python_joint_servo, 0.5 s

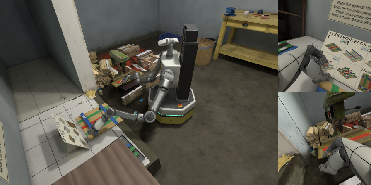R joints 21 16 -46 117 -31 -103 132, 599 -127 113, 73 26 -64, 31 -95 -3, 16, tips 15 28 134, 17 73 135, 6 47 81, -11 43 72. L joints 21 49 -6 83 6 -59 114, 727 650 143, 75 -7 -66, -11 -99 -2, 39, tips 14 -23 134, 25 -78 136, 7 -78 135, -10 -43 72. Torso joints 136. Base. Camera 170 1428 1159, 12 -78 -61, -99 -10 -5
right.servo_j([0.375, 0.275, -0.808, 2.046, -0.542, -1.798, 2.295])
right.gripper.move(0.016)
right.move_thumb(0.015, 0.028, 0.134)
right.move_index(0.017, 0.073, 0.135)
right.move_middle(0.006, 0.047, 0.081)
right.move_ring(-0.011, 0.043, 0.072)
left.servo_j([0.367, 0.854, -0.111, 1.448, 0.105, -1.032, 1.996])
left.gripper.move(0.039)
left.move_thumb(0.014, -0.023, 0.134)
left.move_index(0.025, -0.078, 0.136)
left.move_middle(0.007, -0.078, 0.135)
left.move_ring(-0.010, -0.043, 0.072)
torso.move(0.136)
base.move(0.000, 0.000, 0.000)

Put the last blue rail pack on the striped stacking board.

right.servo_j([0.375, 0.275, -0.808, 2.045, -0.542, -1.797, 2.296])
right.gripper.move(0.015)
right.move_thumb(0.015, 0.027, 0.134)
right.move_index(0.016, 0.073, 0.135)
right.move_ring(-0.011, 0.044, 0.072)
left.servo_j([0.286, 0.850, -0.008, 1.464, -0.067, -1.265, 2.200])
left.move_thumb(0.014, -0.023, 0.135)
left.move_middle(0.007, -0.079, 0.135)
